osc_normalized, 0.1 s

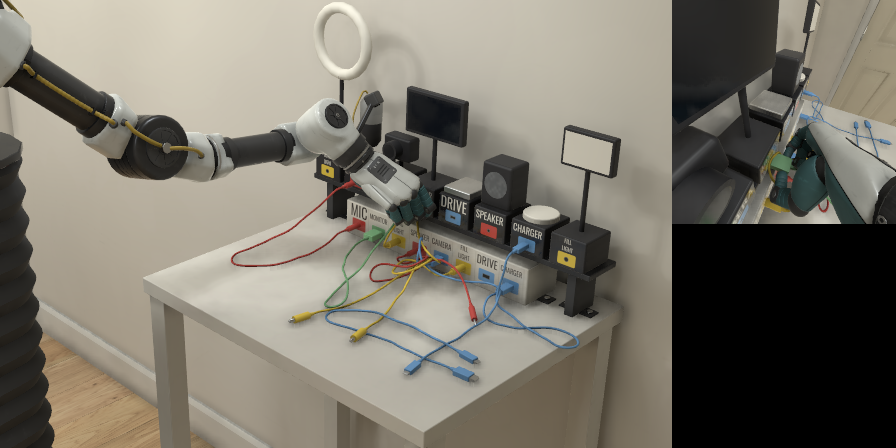R 612 -526 87, 48 -6 -88, -11 -99 0, 9, tips 17 28 106, 18 62 108, 6 43 74, -10 40 66, -21 39 60. Base. Camera -817 -1371 809, 75 52 -41, 58 -82 1

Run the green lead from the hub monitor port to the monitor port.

[0.000, 0.000, 0.000, 0.000, 0.000, 0.000, 1.00, 0.007, 0.054, -0.034, 0.016, -0.050, -0.038, 0.000, 0.000, 0.000, 0.000, 0.000, 0.000, 0.006, 0.000, -0.001, 0.000, 0.000, 0.000]
